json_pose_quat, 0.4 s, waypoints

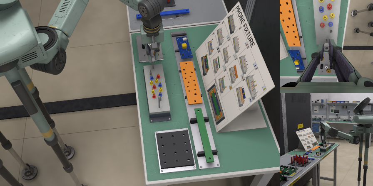R 610 -137 926, 0 0 -100, -93 37 0, 13. Camera 201 -952 1918, 23 55 -81, 89 -45 -6
{"arm": {"position": [0.610, -0.137, 0.926], "rotation": [0.002, 0.561, -0.828, 0.001], "gripper": 0.013}}

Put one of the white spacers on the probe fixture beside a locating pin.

{"arm": {"position": [0.610, -0.137, 0.890], "rotation": [0.001, 0.561, -0.827, 0.001], "gripper": 0.000}}
